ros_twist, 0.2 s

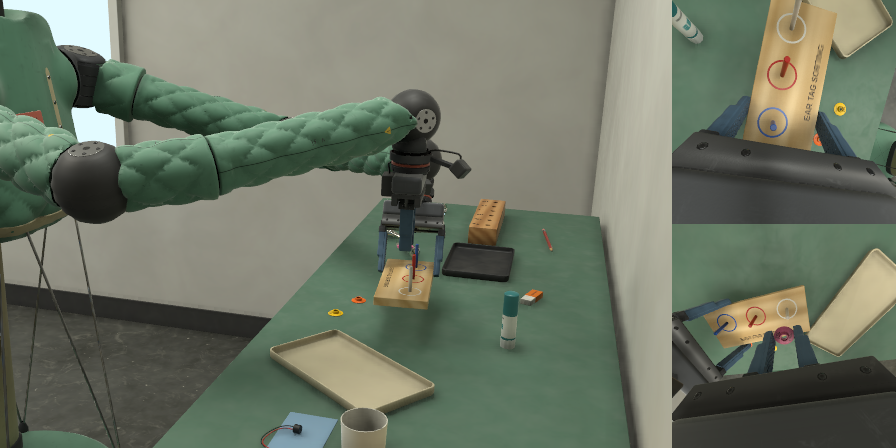R 979 -182 993, -1 1 -100, 9 -100 -1, 27. L 967 -79 909, 5 -49 -87, -100 -10 0, 90. Camera 1203 -1436 1391, -26 92 -28, 96 27 2

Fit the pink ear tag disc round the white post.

right_twist: {linear: {x: 0.041, y: -0.026, z: -0.063}, angular: {x: 0.00, y: 0.00, z: 0.00}}
right_gripper: {position: 0.013}
left_twist: {linear: {x: 0.000, y: 0.001, z: 0.000}, angular: {x: 0.00, y: 0.00, z: 0.00}}
left_gripper: {position: 0.062}
